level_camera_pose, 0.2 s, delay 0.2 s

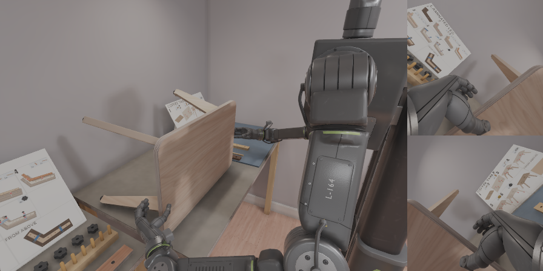R 173 431 1038, -73 -10 -68, -68 -3 73, 56, tips 12 5 104, 18 74 105, 3 73 105, -11 74 102, -23 75 92. L -138 427 496, 22 -10 97, 98 2 -22, 56, tips 12 -5 104, 18 -74 105, 3 -74 106, -10 -74 102, -23 -76 91. Base. Camera 605, 0 39 92, 100 1 0
R543608509427490432432497573056t500500500i500500500m500500500r500500500l500500500 L465607374522490597598502478056t500500500i500500500m500500500r500500500l500500500 B500500500

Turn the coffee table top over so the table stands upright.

R544607509427490432432497573057t500499500 L467606373522490597598503478056t500501501r500500501 B511500500
